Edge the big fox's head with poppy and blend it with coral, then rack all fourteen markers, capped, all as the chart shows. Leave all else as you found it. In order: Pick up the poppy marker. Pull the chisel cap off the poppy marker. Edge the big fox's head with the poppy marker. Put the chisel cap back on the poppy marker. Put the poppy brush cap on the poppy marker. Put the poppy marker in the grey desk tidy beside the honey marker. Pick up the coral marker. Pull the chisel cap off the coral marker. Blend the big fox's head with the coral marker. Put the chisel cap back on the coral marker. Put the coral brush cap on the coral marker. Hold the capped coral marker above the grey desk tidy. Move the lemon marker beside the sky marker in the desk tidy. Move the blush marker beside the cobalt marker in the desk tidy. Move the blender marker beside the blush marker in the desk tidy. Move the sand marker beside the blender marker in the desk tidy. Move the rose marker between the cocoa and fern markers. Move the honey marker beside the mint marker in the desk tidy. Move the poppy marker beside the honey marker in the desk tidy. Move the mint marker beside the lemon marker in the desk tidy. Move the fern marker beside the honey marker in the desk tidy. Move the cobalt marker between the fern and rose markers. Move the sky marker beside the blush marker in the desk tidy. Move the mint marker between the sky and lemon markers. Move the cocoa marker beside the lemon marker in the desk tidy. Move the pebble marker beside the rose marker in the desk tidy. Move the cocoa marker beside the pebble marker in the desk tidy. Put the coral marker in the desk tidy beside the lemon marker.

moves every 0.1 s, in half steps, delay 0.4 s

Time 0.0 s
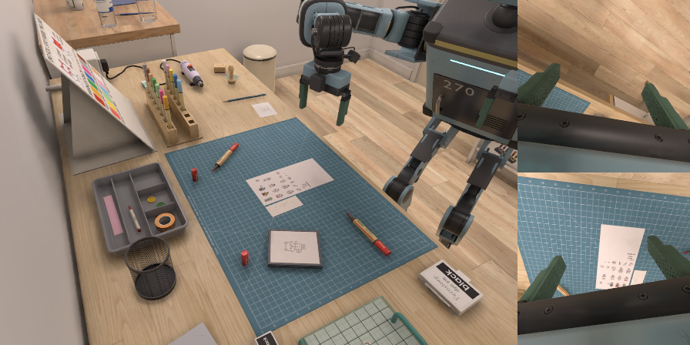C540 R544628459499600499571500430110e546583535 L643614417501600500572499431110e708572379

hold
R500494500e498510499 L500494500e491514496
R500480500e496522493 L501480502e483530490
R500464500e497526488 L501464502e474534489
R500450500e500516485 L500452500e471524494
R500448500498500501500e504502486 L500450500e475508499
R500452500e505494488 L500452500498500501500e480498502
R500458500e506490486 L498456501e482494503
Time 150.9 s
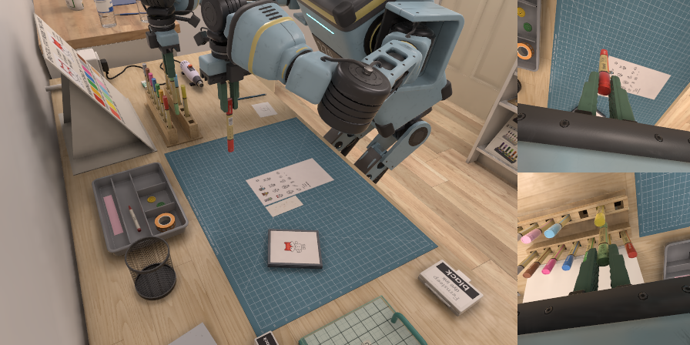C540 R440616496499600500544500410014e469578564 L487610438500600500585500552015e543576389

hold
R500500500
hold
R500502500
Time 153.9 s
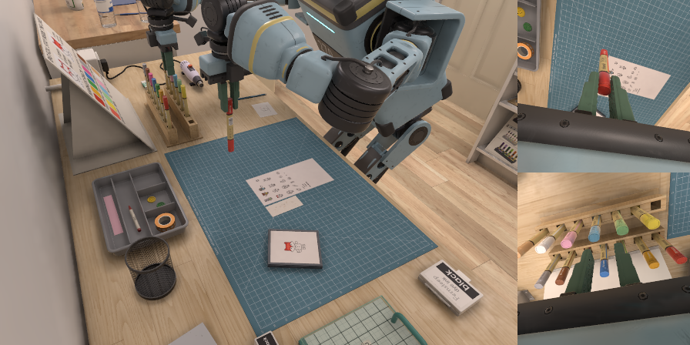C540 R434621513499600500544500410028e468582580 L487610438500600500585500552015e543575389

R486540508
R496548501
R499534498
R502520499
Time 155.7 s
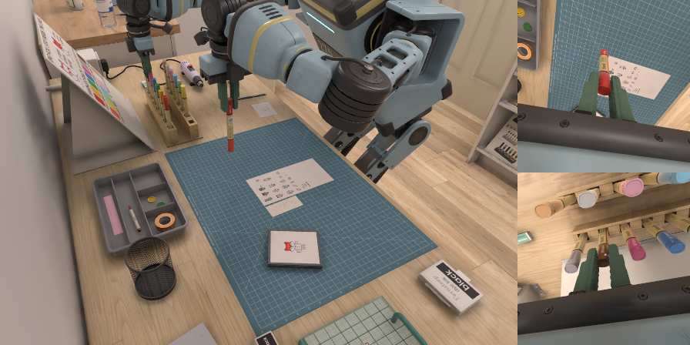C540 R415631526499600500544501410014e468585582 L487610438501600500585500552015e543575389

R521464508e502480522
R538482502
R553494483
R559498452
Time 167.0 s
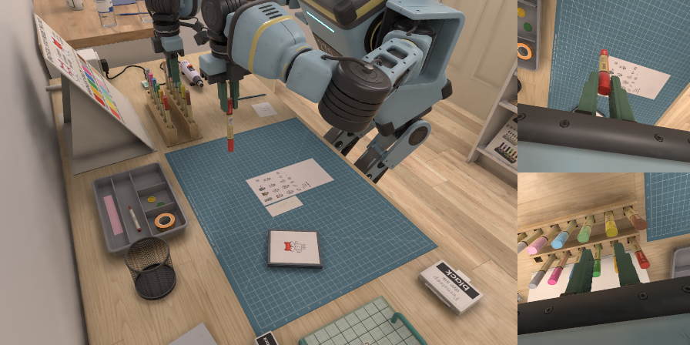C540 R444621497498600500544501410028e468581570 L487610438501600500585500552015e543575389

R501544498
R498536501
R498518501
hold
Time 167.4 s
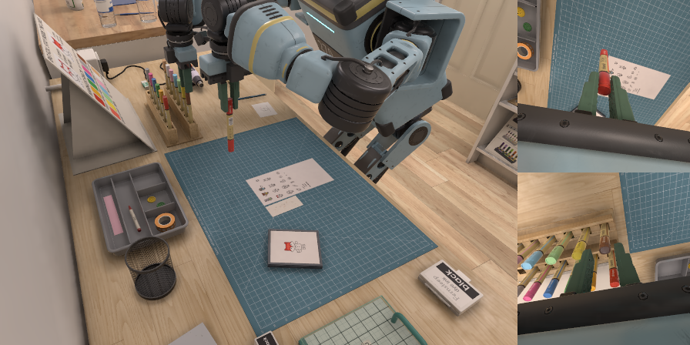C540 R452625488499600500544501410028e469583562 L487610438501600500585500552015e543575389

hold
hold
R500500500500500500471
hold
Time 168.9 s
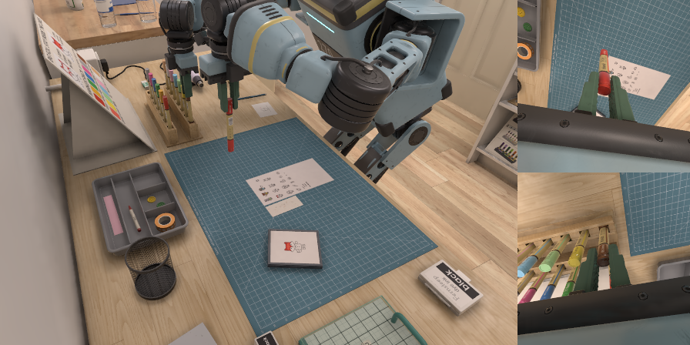C540 R452627488499600500544500410014e469585563 L487610438501600500585500552015e543575389

R441494534
R434500569e491496548
R440502594e490500574
R444500610e492502590
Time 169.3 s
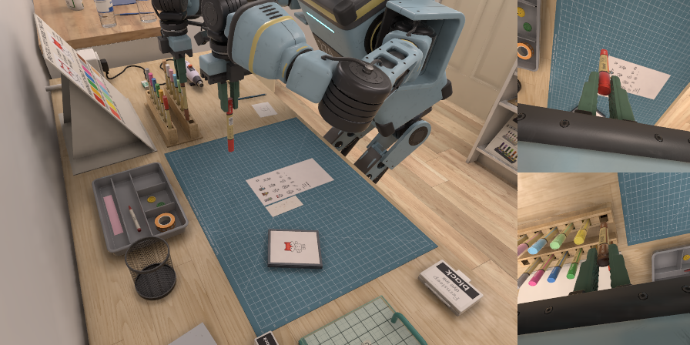C540 R449616487499600500544500410014e470579560 L487610438500600500585500552015e543575389

R447500611e495502585
R446500609e499498575
R446500609
R441500600
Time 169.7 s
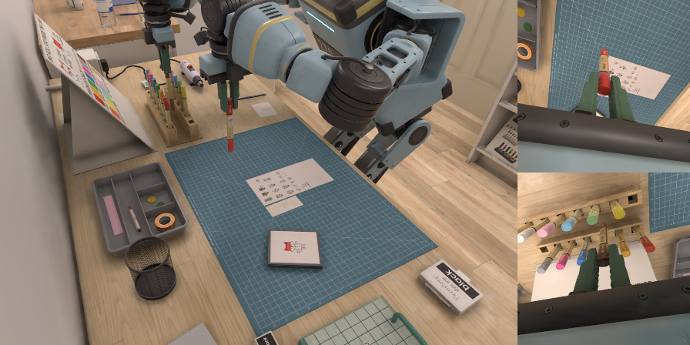C540 R435616503499600500544500410014e468578569 L487610438500600500585500552015e543575389

R438504580
R439506549
R448508513
R467506493
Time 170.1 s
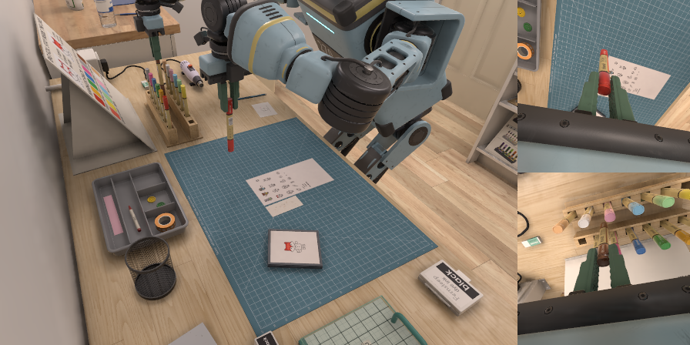C540 R424616527499600500544500410014e468578586 L487610438500600500585500552015e543575389

R485502492
hold
hold
hold
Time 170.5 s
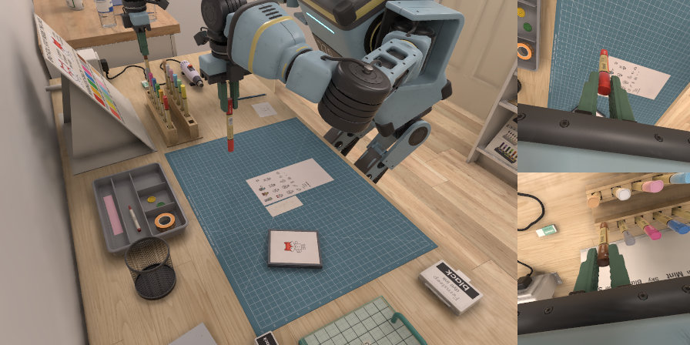C540 R412617535499600500544500410014e468578587 L487610438501600499585500552015e543575389

R500500500
R500502500
R501506502
R501510502499500502500
R500516500
R500532500
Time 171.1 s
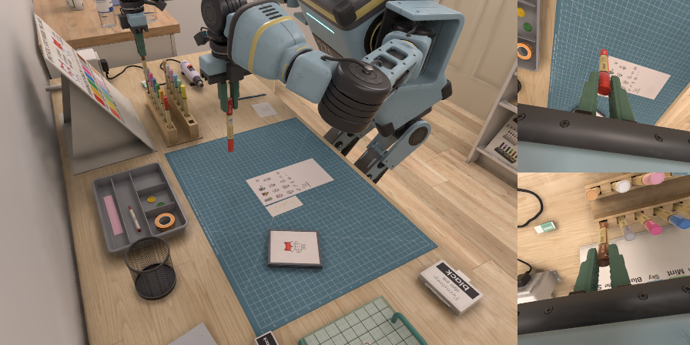C540 R411617535498600500544501410014e468578585 L487610438501600500585500552015e543575389

R501552498
R500558500e499522504
R500546500
R500526500
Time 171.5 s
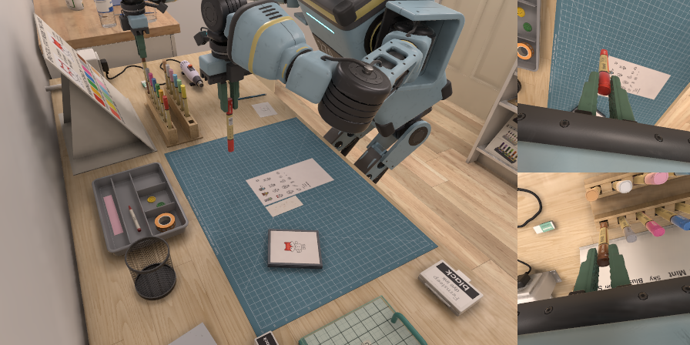C540 R411619535497600500544501410014e468579586 L487610438501600500585500552015e543575389

hold
hold
R500502500500500500514
hold
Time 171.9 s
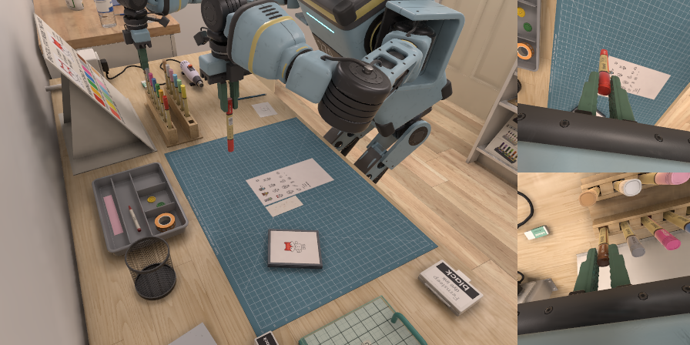C540 R411630535497600500544501410014e468584587 L487610438500600500585500552015e543575389

hold
hold
R500496500
R500484500 L496500509500508500500
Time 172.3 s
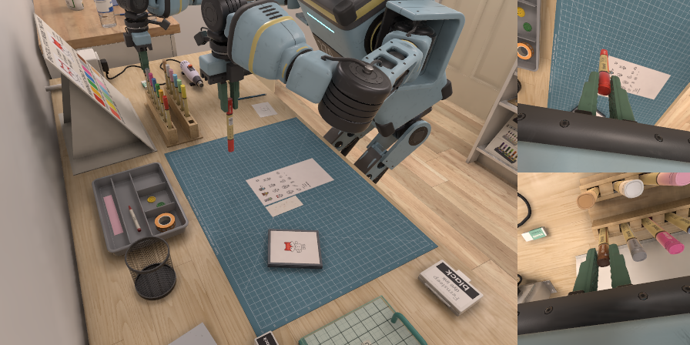C540 R411631535497600500544501410023e468585587 L487610438501600500585500552015e543575389

R501468502500500500531 L491498519500518500500e488486510
R509444504 L482496538500532500500
R523426508 L474494555500548500500e458480535
R551420519 L467496574500564500500e449474546
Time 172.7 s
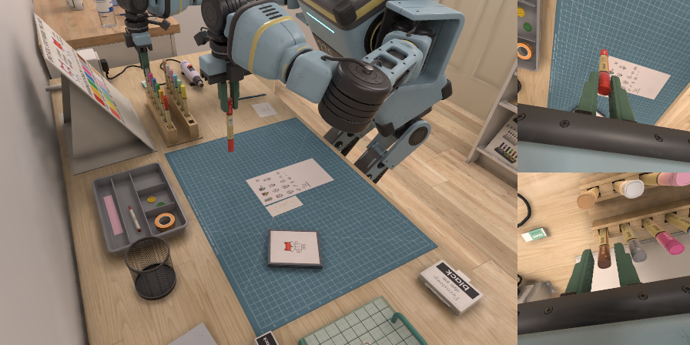C540 R411631535497600500544501410028e468585587 L487610438501600500585500552015e543575389

R576422526e515468566 L464492583501572502500e441478556
R584428530e520452571 L466492578501566502500
R578438525e522444562 L471494565500556500500
R559458518e518462541 L479500543500540500500
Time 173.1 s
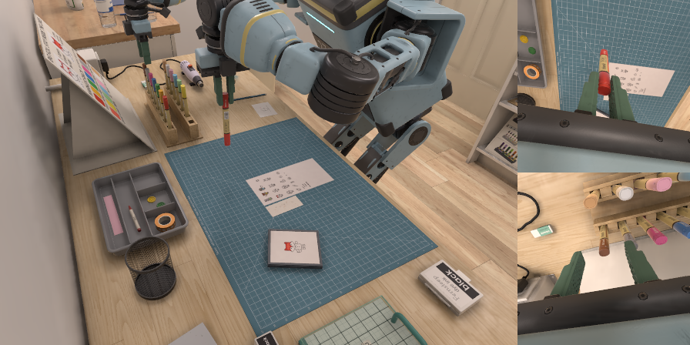C540 R413620536497600499544501410060e468580589 L484609446501600500595499531015e537572394

R538472510e511482524 L484498532501530502500
R518488505e505494511 L486496531501528502500
L481496541500536500500
L471494560500552500500
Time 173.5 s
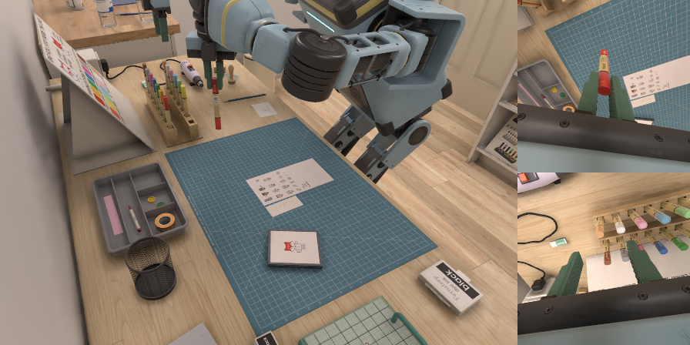C540 R430605541497600499544501410059e472571603 L476608462501600499599499484015e526569406

L465494574498566501500
L463494581498570501500
L464494577500568500500
L463504559501556502500
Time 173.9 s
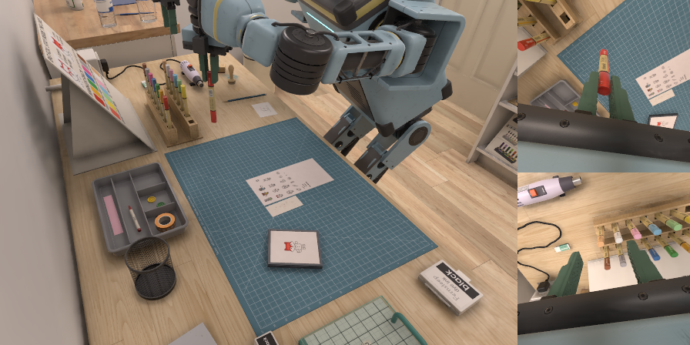C540 R435601543497600499544500410059e474568606 L473607469500600500592500460015e521569412

L461518532501538502500
L460534507501520502500
L459542489500508500500
L466538485500502500500
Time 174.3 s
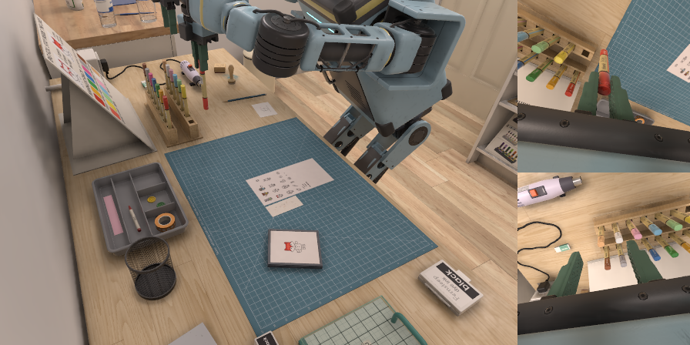C540 R435601543498600499544500410059e474568606 L465606486501600499561499421015e513568429

L476528488
L488514493
hold
hold
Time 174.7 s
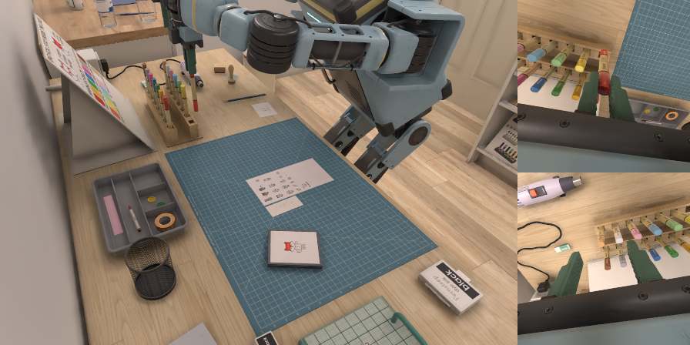C540 R435601543498600499544500410059e474568606 L457612489500600500546499411015e510571436

hold
L502508499
L504518499
L502524499
